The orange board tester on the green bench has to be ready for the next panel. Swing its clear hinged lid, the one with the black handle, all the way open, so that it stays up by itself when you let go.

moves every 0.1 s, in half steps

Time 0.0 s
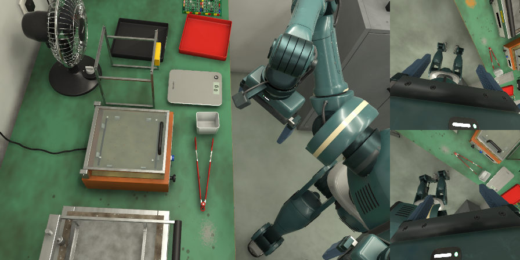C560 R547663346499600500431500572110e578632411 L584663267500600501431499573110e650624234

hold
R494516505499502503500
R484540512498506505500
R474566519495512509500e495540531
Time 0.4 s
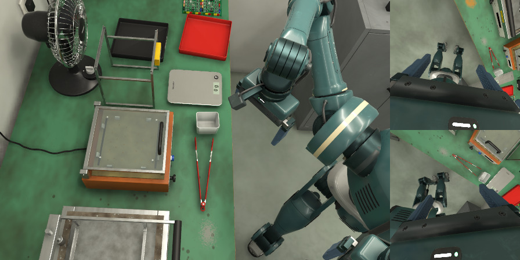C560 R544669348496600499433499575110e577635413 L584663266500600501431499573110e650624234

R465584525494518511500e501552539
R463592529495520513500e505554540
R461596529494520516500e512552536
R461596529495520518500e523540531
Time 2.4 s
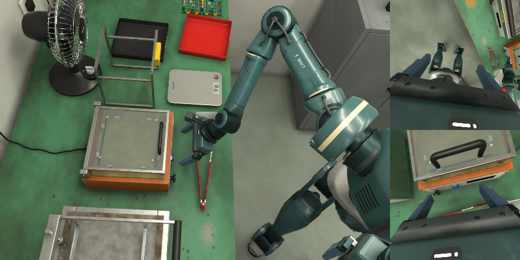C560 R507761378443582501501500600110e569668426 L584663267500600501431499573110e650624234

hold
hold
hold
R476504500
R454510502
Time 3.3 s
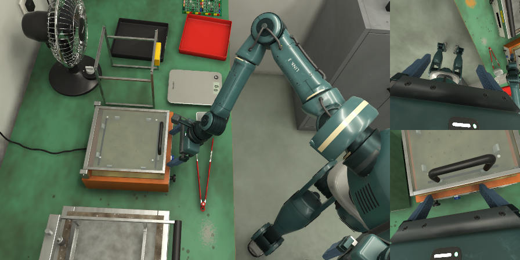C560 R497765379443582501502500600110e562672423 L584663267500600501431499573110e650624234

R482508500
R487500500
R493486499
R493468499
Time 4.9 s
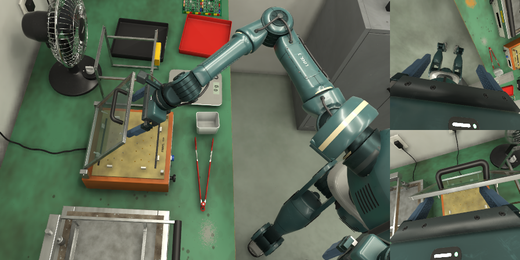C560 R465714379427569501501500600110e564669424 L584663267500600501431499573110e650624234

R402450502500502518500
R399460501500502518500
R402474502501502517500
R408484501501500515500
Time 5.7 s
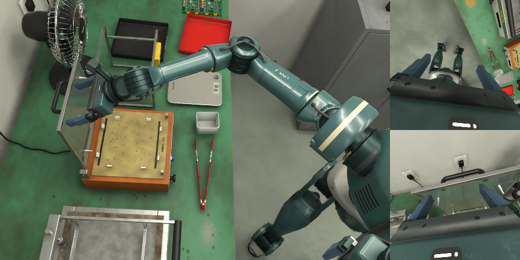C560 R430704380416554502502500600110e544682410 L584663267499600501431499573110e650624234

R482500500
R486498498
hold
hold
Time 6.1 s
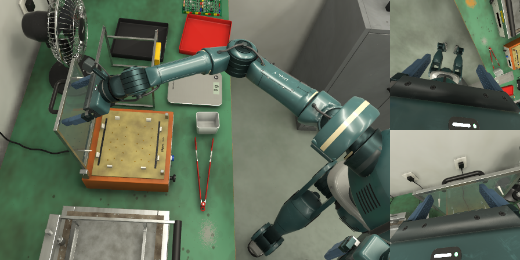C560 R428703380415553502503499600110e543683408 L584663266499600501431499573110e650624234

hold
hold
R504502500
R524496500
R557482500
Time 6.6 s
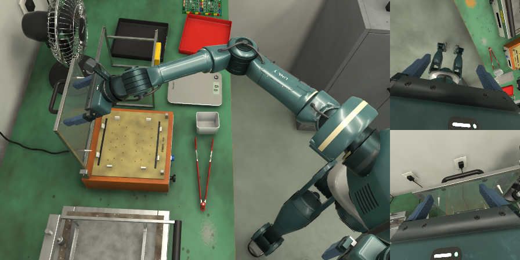C560 R430703380415553502502500600110e545681411 L583663267500600501431499573110e650624234

R581468499
R586470500
R575476500e553472537
R557482500
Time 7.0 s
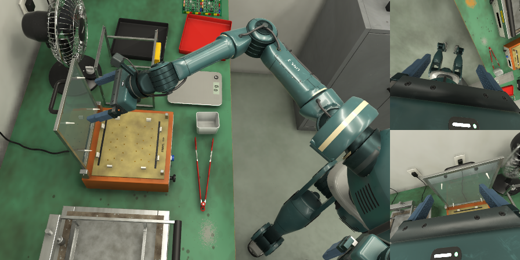C560 R447697380415553502502500600110e556673420 L583663266500600501431499573110e650624234

R539488499
R520494500
hold
R500500500
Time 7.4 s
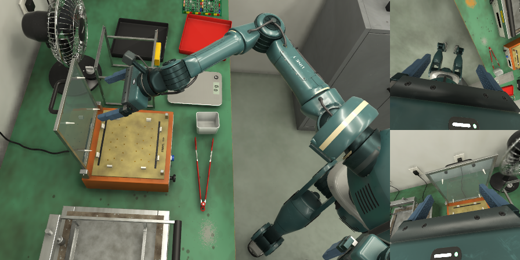C560 R453695380415553502502500600110e560671422 L584663267500600501431499573110e650624234

hold
hold
hold
hold
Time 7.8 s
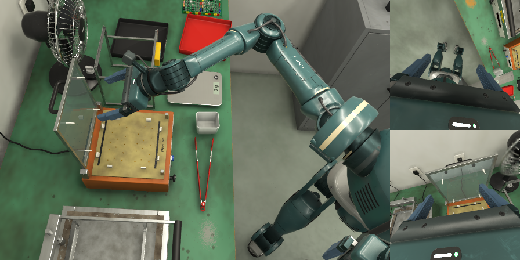C560 R453695380415553502502500600110e560671422 L584663267500600501431499573110e650624234

hold
hold
hold
hold
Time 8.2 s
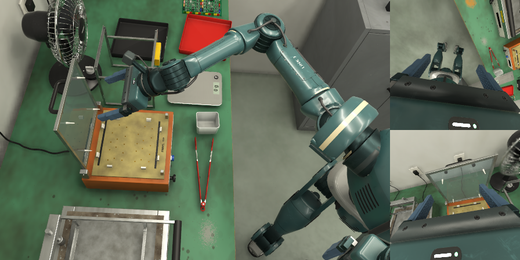C560 R453695380415553502502500600110e560671422 L584663267500600501431499573110e650624234

done
